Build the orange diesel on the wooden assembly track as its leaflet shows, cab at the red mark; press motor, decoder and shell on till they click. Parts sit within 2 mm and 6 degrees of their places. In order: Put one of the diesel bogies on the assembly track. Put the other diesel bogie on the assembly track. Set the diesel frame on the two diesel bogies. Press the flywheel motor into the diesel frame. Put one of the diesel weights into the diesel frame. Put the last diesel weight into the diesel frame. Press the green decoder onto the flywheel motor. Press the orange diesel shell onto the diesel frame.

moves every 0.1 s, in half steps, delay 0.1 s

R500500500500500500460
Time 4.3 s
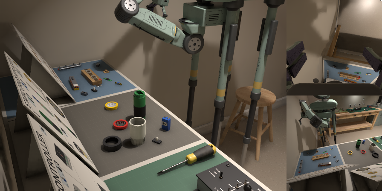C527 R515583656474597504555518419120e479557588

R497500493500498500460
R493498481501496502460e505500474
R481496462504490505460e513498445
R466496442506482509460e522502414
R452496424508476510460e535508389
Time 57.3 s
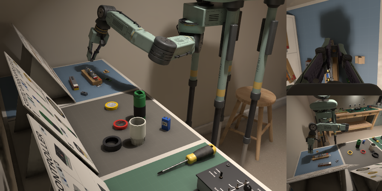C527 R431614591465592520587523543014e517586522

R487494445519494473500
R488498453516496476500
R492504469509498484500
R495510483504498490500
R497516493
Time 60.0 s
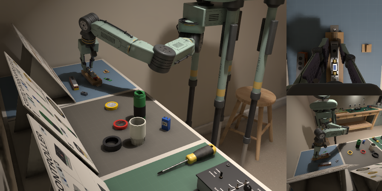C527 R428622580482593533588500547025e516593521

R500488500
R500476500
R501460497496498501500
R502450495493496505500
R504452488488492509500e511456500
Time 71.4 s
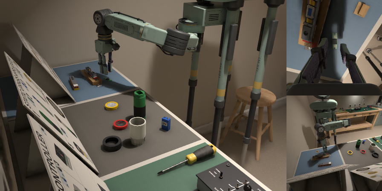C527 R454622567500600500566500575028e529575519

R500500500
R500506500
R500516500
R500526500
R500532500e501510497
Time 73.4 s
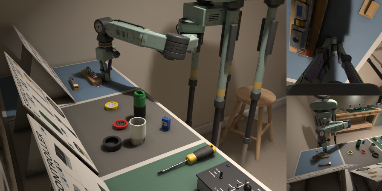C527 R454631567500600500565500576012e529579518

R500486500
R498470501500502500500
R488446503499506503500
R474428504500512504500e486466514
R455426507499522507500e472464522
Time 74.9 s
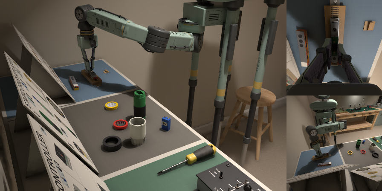C527 R433618571500600500588500548012e511575528

hold
R500500500
R500504500
R502508499
R502510499
R500510500
R500510500
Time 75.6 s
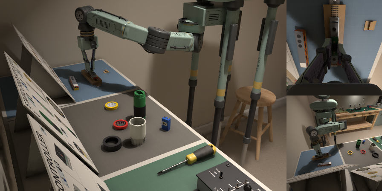C527 R434620571500600500588500548012e511576527

R500508500
hold
hold
R500500500497500499500
R499494503
hold
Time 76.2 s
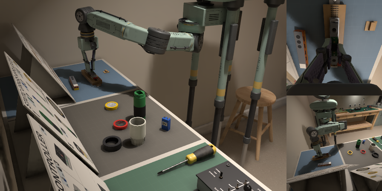C527 R433620571500600499588500548012e510576528

hold
R500496500
hold
R500498500
hold
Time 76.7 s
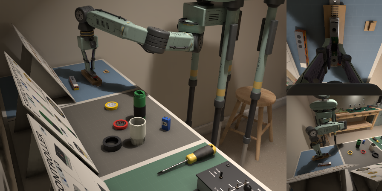C527 R433620571500600499588500548012e510575528

hold
R500502500
R500506500
hold
R500500500500500500514
R500500500499500498512
hold
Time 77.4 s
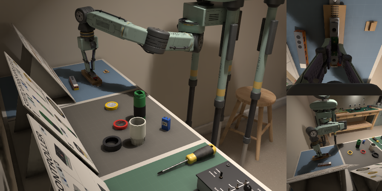C527 R433620571501600499588500548020e510576528

hold
R500498500500500500514
R500488500
R499476498
R491468495496502501500e497478510
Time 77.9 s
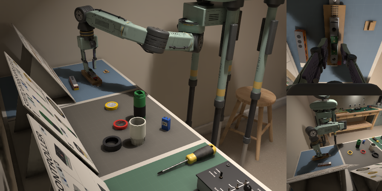C527 R433618571501600499588500548036e510575528

R481470490491502499500e487472520
R461474479483504496500e467468537
R444482467476508494500
R441496461474508493500
R449512460474508489500
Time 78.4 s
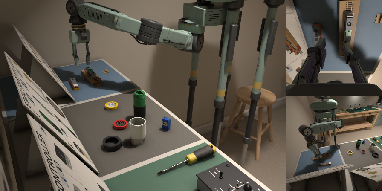C527 R422612564504598483590503543039e501568538

R457526457477508486500
R463536457480508487500
R476536467486504491500
R490530480492502497500
R499518492
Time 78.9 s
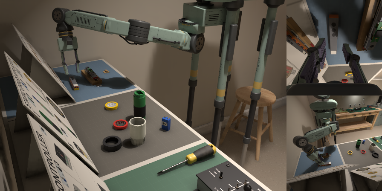C527 R415620555513594469592500539039e492572546

hold
hold
hold
R502510495e503496497
R503520492
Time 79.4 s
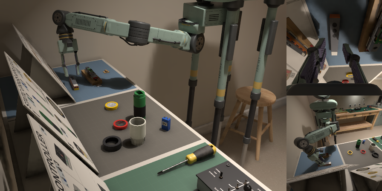C527 R415621555513594468592500538039e492572545

R504530490
R506536487
R504530490
R502520495
R501508497
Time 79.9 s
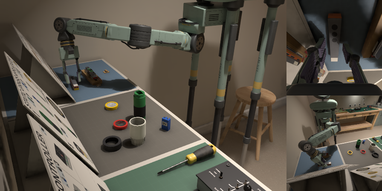C527 R416629552513594468592500538039e493575542

hold
hold
R500500500500500500462
hold
hold
hold
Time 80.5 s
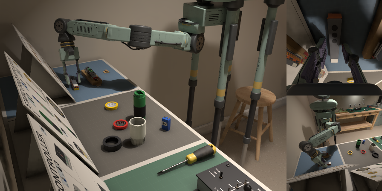C527 R416629552513594468592500538029e494576542

hold
hold
hold
hold
hold
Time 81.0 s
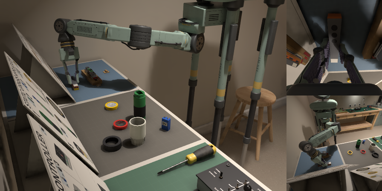C527 R416629552513594468592500538020e494576542

hold
R498488505
R498472512
R507454523501498502500
R518444534501494504500e509466505
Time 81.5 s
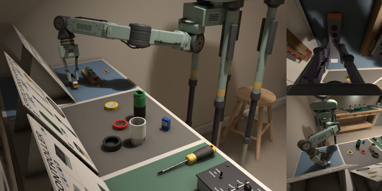C527 R416624555512594469592501539020e494573543

R532446543501492504500e517462500
R545454549501490504500
R556466549500490500500
R562476546500492494500
R552490538499494492500e508486499
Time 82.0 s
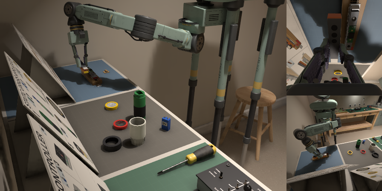C527 R429612567513594469589503546020e499566541

R534506525500494494500
R517518515
R506524504
R500516500
hold
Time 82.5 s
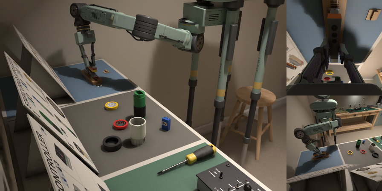C527 R434616571516594470588500548020e499566540

R500500500
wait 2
R500502500
R500506500
R500508500
R500510500
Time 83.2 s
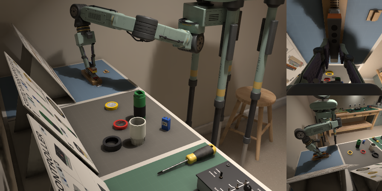C527 R434616571516594470588500548020e499567540

R500512500
R502516499
R502518499
R500518500
R500516500
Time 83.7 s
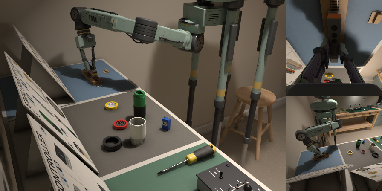C527 R434620571516594470588500548020e499569539

R500514500
hold
hold
R500506500
R500502500
R500498500e501490504
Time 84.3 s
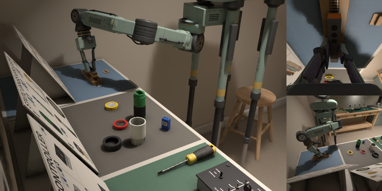C527 R434621571516594470588501548020e499570539

R500494500e501490504
hold
hold
hold
R500502500
R500504500
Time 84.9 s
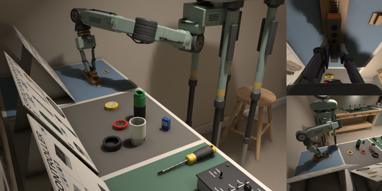C527 R434621571516594470588500548020e499569539

hold
R500500500500500500514
R500500500500500500513
hold
hold
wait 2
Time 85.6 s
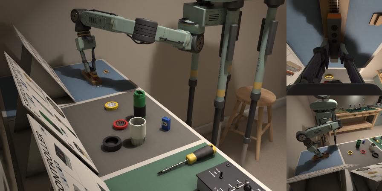C527 R434621571516594470588500548023e499569539

hold
hold
R500498500500500500527
R500488500
R500474500
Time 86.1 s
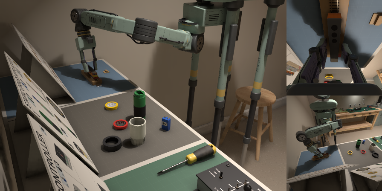C527 R434620571516594470588500548038e499568539

R504456500500500504500
R512444504501502508500
R526444507505504517500e545468478
R536450509509504527500e565468463
R543456511509504533500
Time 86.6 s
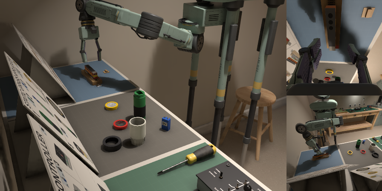C527 R439607572503596472588511546061e509561535

R543464511509504533500
R541470512508504531500
R536476509509504527500
R526486507506502519500
R517492504504500511500
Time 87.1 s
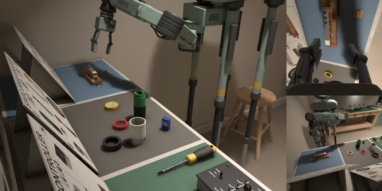C527 R449599575476595479584532545061e526561525

R507496501
hold
R500500500500500500500
hold
hold
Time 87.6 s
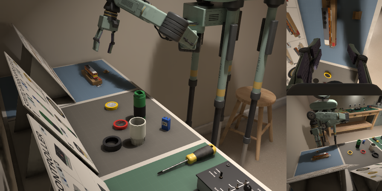C527 R450599575474594480583533545061e527562524

hold
hold
hold
hold
hold
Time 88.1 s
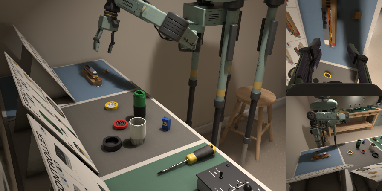C527 R450599575474594480583533545061e527562524

hold
hold
hold
hold
hold
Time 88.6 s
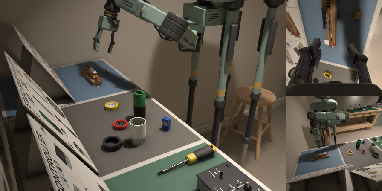C527 R450599575474594480583533545061e527562524

done
